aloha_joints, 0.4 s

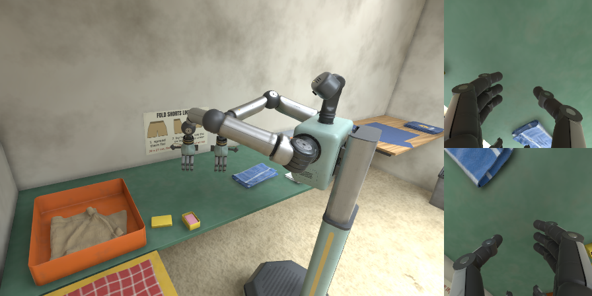R joints 111 -15 -115 71 -72 24 43, 534 110 166, 8 -7 -99, -66 74 -11, 54, tips 0 -36 145, 23 35 147, 0 35 147, -23 35 147. L joints 109 26 -121 70 -68 23 -94, 668 228 166, 7 -6 -100, 65 -75 9, 53, tips 0 36 145, 23 -35 147, 0 -35 147, -23 -35 147. Torso joints 726. Base. Camera -180 1082 830, 53 -74 -42, -79 -61 7
[1.898, 0.457, -2.114, 1.221, -1.192, 0.404, -1.642, 0.42, 0.000, 0.036, 0.145, 0.023, -0.035, 0.147, 0.000, -0.035, 0.147, -0.023, -0.035, 0.147, 1.940, -0.258, -2.004, 1.239, -1.254, 0.421, 0.756, 0.42, 0.000, -0.036, 0.145, 0.023, 0.035, 0.147, 0.000, 0.035, 0.147, -0.023, 0.035, 0.147, 0.726, 0.000, 0.000, 0.000]

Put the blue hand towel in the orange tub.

[1.895, 0.455, -2.115, 1.215, -1.190, 0.407, -1.646, 0.42, 0.000, 0.036, 0.145, 0.023, -0.035, 0.147, 0.000, -0.035, 0.147, -0.023, -0.035, 0.147, 1.938, -0.263, -2.007, 1.229, -1.255, 0.425, 0.751, 0.43, 0.000, -0.037, 0.145, 0.023, 0.035, 0.147, 0.000, 0.035, 0.147, -0.023, 0.035, 0.147, 0.726, -0.052, -0.045, -0.077]
